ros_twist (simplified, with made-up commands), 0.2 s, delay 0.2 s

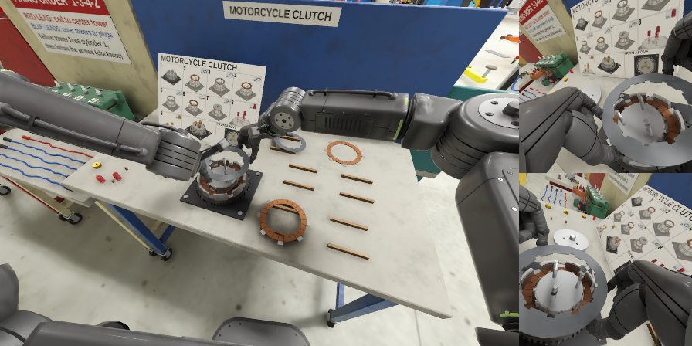R 536 90 127, -17 19 -97, 76 65 -1, 27, tips 13 12 104, 13 67 105, 5 37 62, -8 34 56, -18 33 50. L 456 185 127, 17 -21 -96, -76 -65 0, 22, tips 10 -15 104, 12 -64 105, 5 -36 61, -8 -34 54, -18 -33 49. Base. Camera 132 9 508, 66 7 -75, 10 -99 0

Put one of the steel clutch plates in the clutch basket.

right_twist: {linear: {x: 0.020, y: 0.023, z: -0.086}, angular: {x: 0.01, y: -0.01, z: 0.35}}
right_gripper: {position: 0.012}
right_thumb: {thumb_x: 0.000, thumb_y: 0.000, thumb_z: 0.000}
right_index: {index_x: 0.000, index_y: 0.000, index_z: 0.000}
right_middle: {middle_x: 0.000, middle_y: 0.000, middle_z: 0.000}
right_ring: {ring_x: 0.000, ring_y: 0.000, ring_z: 0.000}
right_little: {little_x: 0.000, little_y: 0.000, little_z: 0.000}
left_twist: {linear: {x: -0.011, y: -0.010, z: -0.085}, angular: {x: -0.02, y: -0.03, z: 0.35}}
left_gripper: {position: 0.020}
left_thumb: {thumb_x: 0.000, thumb_y: 0.000, thumb_z: 0.000}
left_index: {index_x: 0.000, index_y: 0.000, index_z: 0.000}
left_middle: {middle_x: 0.000, middle_y: 0.000, middle_z: 0.000}
left_ring: {ring_x: 0.000, ring_y: 0.000, ring_z: 0.000}
left_little: {little_x: 0.000, little_y: 0.000, little_z: 0.000}
cmd_vel: {linear: {x: 0.000, y: 0.000}, angular: {z: 0.00}}
